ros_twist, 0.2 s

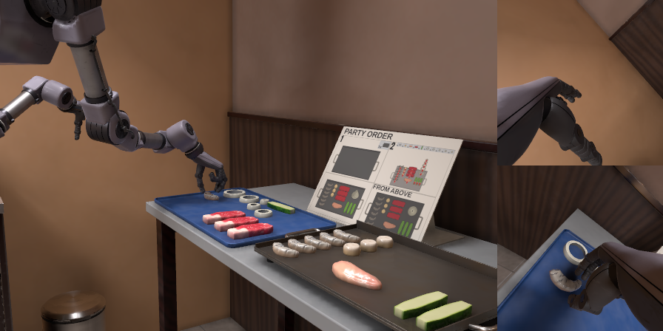R 595 -242 894, 0 1 -100, 80 -60 0, 36, tips 15 21 124, 23 73 126, 5 72 126, -11 40 66, -27 38 59. L 514 236 1088, 39 28 -88, -86 -23 -45, 96, tips 15 12 123, 26 -105 124, 5 -106 125, -16 -106 122, -40 -102 103. Base. Camera -803 -1081 1261, 88 44 -17, 44 -90 0

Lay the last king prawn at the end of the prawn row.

right_twist: {linear: {x: 0.052, y: 0.065, z: -0.030}, angular: {x: 0.00, y: 0.00, z: 0.09}}
right_gripper: {position: 0.033}
right_thumb: {thumb_x: 0.000, thumb_y: 0.011, thumb_z: 0.000}
right_index: {index_x: 0.001, index_y: -0.015, index_z: 0.000}
right_middle: {middle_x: 0.000, middle_y: -0.010, middle_z: 0.000}
right_ring: {ring_x: 0.000, ring_y: 0.000, ring_z: 0.000}
right_little: {little_x: 0.000, little_y: 0.000, little_z: 0.000}
left_twist: {linear: {x: 0.000, y: 0.000, z: 0.000}, angular: {x: 0.00, y: 0.00, z: 0.00}}
left_gripper: {position: 0.096}
left_thumb: {thumb_x: 0.000, thumb_y: 0.000, thumb_z: 0.000}
left_index: {index_x: 0.000, index_y: 0.000, index_z: 0.000}
left_middle: {middle_x: 0.000, middle_y: 0.000, middle_z: 0.000}
left_ring: {ring_x: 0.000, ring_y: 0.000, ring_z: 0.000}
left_little: {little_x: 0.000, little_y: 0.000, little_z: 0.000}
cmd_vel: {linear: {x: 0.000, y: 0.000}, angular: {z: 0.00}}
